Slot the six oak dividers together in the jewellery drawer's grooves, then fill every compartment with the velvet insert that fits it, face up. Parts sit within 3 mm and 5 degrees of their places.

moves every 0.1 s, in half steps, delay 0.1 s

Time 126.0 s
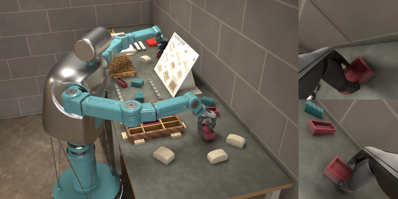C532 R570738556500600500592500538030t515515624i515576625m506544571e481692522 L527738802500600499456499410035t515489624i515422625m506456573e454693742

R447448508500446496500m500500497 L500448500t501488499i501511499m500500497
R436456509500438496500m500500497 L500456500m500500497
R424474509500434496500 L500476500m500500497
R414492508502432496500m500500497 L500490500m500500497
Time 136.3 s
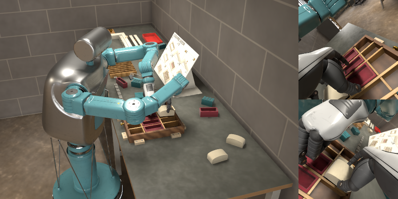C532 R521731594491599494474504596034t515514624i515581625m507545563e483694530 L498729588497600499474500596044t515494624i515413626m506457574e502686684

R499510494516500491500
R499514494510500494500t501508499i500492499
R498520497505500497500t500503500i500497500
R496522498t500499500i500501500
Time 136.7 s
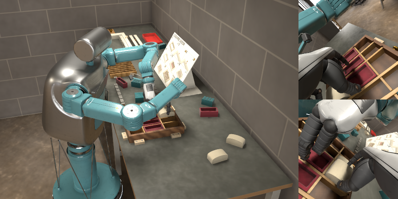C532 R521734594497600503474497596034t515514624i515581625m507545563e481698524 L498729587497600499474500596044t515494624i515413626m506457574e502686684

R497514499t500499500i500501500
Rt500498500i500502500
R500500500t500498500i500502500
Rt500494500i500505500m500500502
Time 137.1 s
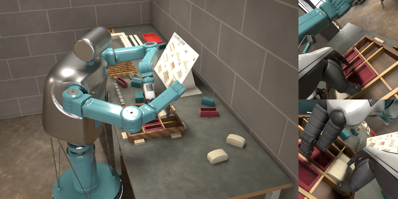C532 R521736594497600503474496596037t515512624i515583625m507545563e481700523 L498729588497600499474500596044t515494624i515413626m506457574e502686684

Rt500495500i500504500m500499506
R500496500i500502500 L500500504t500498500i500502500
R500472500m500500506 L504498528499498498500t500492500i500508500
R502448503m500500506 L509496555501496497500t500499500i500501500
